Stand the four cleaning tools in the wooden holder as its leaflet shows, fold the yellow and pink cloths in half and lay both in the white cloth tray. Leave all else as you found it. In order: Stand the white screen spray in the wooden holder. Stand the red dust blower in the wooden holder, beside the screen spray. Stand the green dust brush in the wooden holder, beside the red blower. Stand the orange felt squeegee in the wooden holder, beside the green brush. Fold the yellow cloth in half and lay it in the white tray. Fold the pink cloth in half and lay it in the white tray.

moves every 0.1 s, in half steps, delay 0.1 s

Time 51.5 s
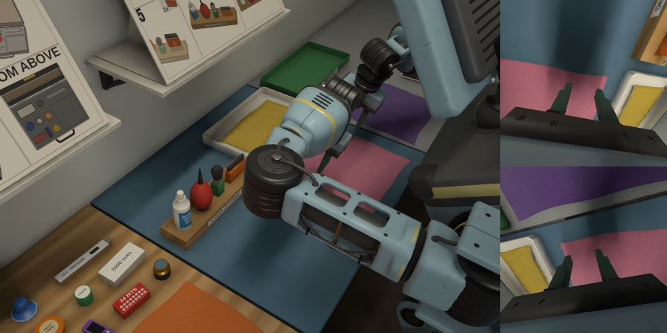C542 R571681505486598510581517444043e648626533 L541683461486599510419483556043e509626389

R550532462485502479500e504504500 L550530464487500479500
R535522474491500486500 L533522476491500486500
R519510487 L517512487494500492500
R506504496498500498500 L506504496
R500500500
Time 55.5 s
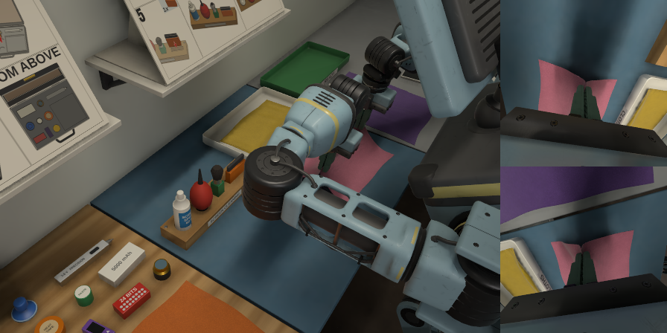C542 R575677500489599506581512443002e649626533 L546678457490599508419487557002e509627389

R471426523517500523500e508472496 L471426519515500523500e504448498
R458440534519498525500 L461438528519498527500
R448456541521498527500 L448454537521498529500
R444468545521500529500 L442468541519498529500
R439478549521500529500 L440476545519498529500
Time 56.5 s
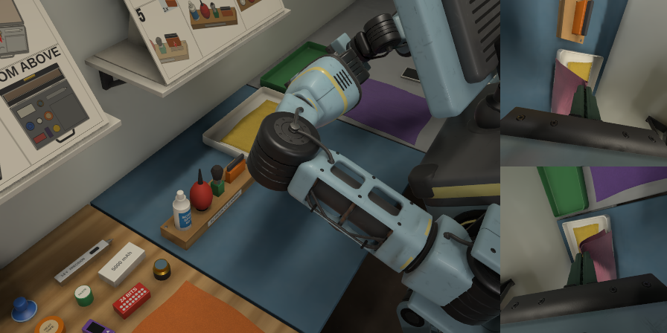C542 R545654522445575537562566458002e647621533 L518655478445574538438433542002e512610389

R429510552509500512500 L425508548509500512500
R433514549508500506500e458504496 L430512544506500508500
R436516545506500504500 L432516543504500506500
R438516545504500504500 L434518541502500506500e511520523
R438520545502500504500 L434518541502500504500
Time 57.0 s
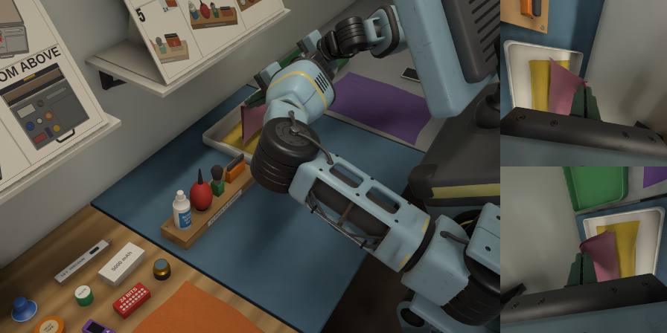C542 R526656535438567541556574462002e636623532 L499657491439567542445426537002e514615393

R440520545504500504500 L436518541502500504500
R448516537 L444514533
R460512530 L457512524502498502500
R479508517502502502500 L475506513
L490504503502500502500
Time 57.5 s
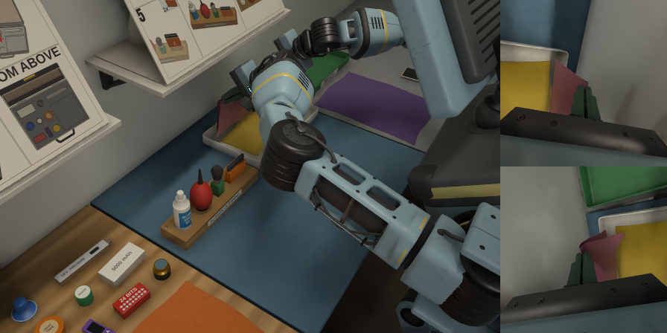C542 R512660544437565541554576463002e625626529 L485661501437565543446424536002e518621400

hold
hold
hold
hold
hold
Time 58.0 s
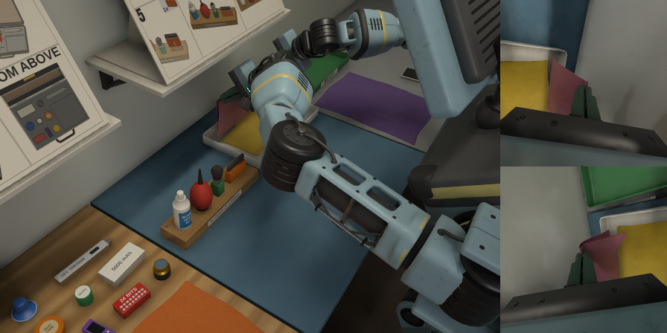C542 R512660544436565542553576464002e624627529 L485661501437564543447423536002e518621400

hold
hold
hold
hold
hold
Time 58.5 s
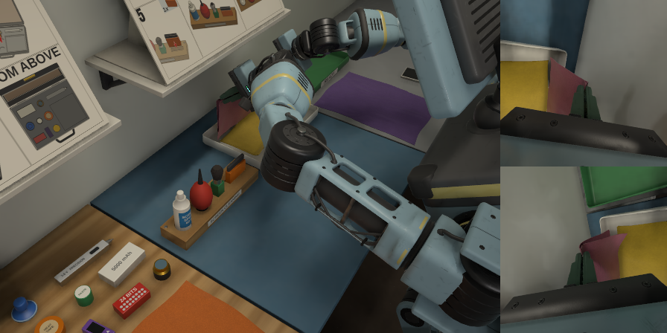C542 R512660544436565542553576464002e624627529 L485661501437564543447423536002e518621400

hold
hold
hold
hold
hold
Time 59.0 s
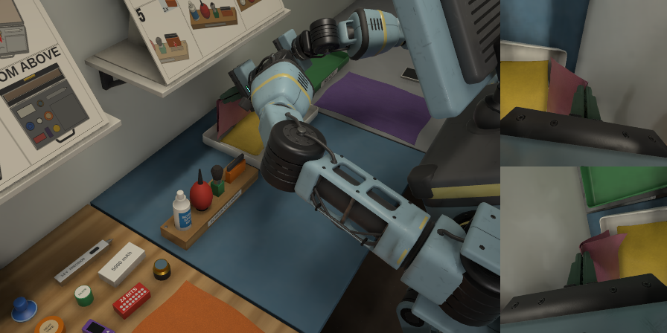C542 R512660544436565542553576464002e624627529 L485661501437564543447423536002e518621400

hold
hold
hold
hold
R512518497500500498500 L505522488496498500500e496502494
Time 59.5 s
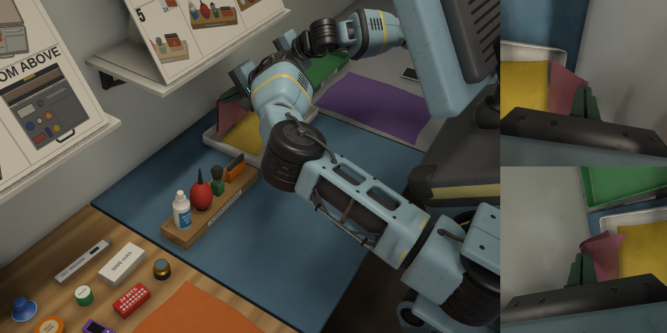C542 R512660544436565542553576464002e624627529 L485661501437564543447423536002e518621400

R524534491500500496500 L515540481496498498500e492504494
R535544486498500494500 L525546475496498496500
R541546480496502492500 L532548470494498494500
R545548476495502490500 L536548468492498492500
R547548474495502490500 L538546466493498490500
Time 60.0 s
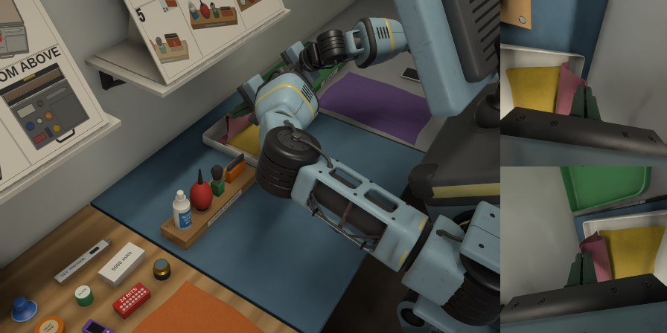C542 R520668540439568540557573462002e629629530 L492670496439568541444427538002e516623397

R547548474495502488500 L538548466493498490500
R545548476493502488500e522504505 L538550468491498490500
R543550476491502488500 L536550468491498490500
R543548478493502486500 L536548470491498488500e494514494
R539544480493500486500 L531542474491498488500e496510494
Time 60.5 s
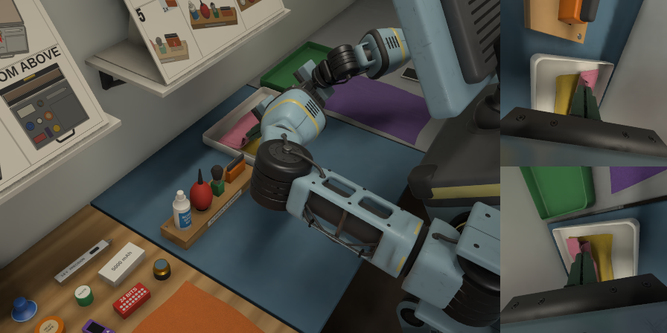C542 R531680532446577535564564457002e635631532 L503682488446576536437435543002e513628395

R535538484493500488516 L525536477491498490516e498514498
R522522491 L515522483e498508498
R512506499 L505508488
R504498496 L504498496
R506494494 L506494496
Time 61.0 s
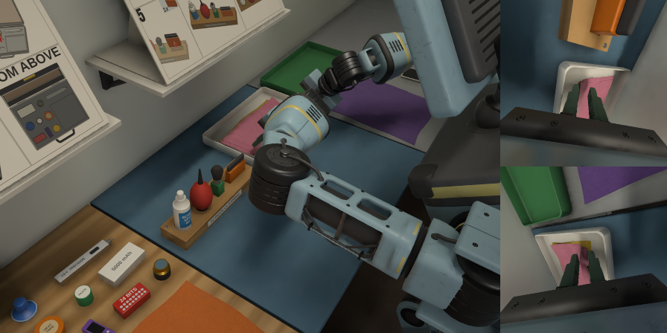C542 R537686529451581533567559455018e637632532 L508688484451581532433441545018e512629394

R514480491 L514480493
R523462483500502500507 L525464483500500500506
R539446476498502496500 L540448470498500496500
R556438469494500494516 L550438458494500492516
R572440464493500490500 L561440447493500490500e493458482
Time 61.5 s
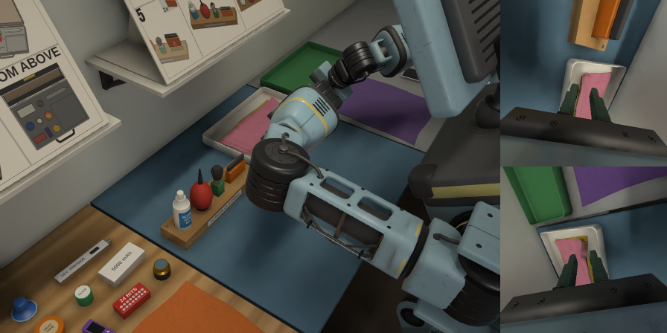C542 R544676525453582532568557454032e641629533 L515678479452582531431443545031e511625392

R582444460491500484515 L569446439489500485516e493456480
R584450462489500483500 L565450437489500483500
R576454466489500485506 L561454441489500483506
R559466473491500488500 L548466454491500488500
R539476482493500490500 L532476470494500492500
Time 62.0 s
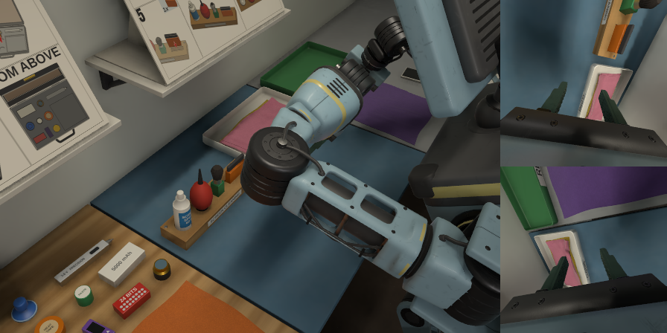C542 R565662515464590525574544450060e654623533 L532664463464590524425456550060e509615386

R518488491 L517490485
L504498496498500498500
hold
hold
hold
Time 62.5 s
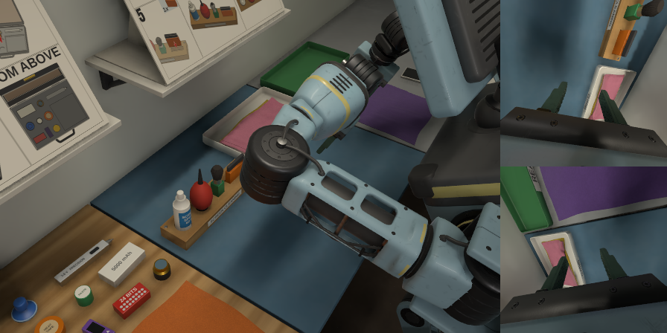C542 R569660513467592523576540449060e657622533 L535662460466591522424460551060e509614385

hold
hold
hold
hold
hold
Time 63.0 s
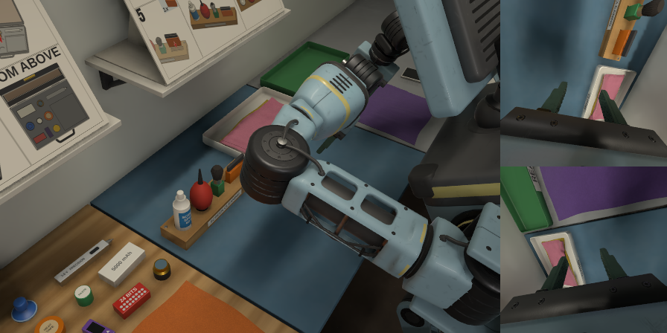C542 R569660513467592523576540449060e657622533 L535662460466591522424460551060e509614385

hold
hold
hold
hold
hold
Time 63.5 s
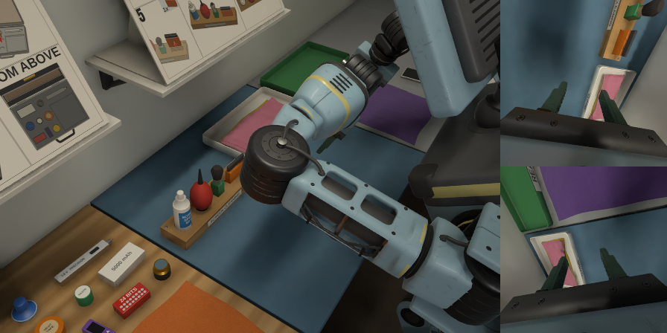C542 R569660513467592523576540449060e657622533 L535662460466591522424460551060e509614385

done
